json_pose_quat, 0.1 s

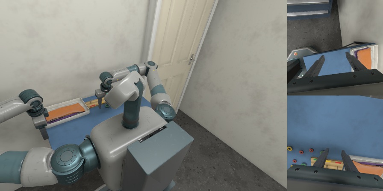R 516 -107 894, 18 0 -98, -1 100 -1, 54. L 457 288 913, 18 -1 -98, 98 1 18, 90. Base. Camera -270 270 1620, 59 -57 -57, -62 -77 14
{"right": {"position": [0.516, -0.107, 0.894], "rotation": [0.091, -0.003, 0.996, -0.002], "gripper": 0.054}, "left": {"position": [0.457, 0.288, 0.913], "rotation": [0.065, 0.702, 0.706, 0.061], "gripper": 0.090}, "base": [0.000, 0.000, 0.000]}

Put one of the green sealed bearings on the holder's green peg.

{"right": {"position": [0.520, -0.111, 0.891], "rotation": [0.088, -0.002, 0.996, 0.000]}, "left": {"position": [0.462, 0.284, 0.911], "rotation": [0.061, 0.703, 0.706, 0.061]}, "base": [0.030, -0.028, 0.000]}
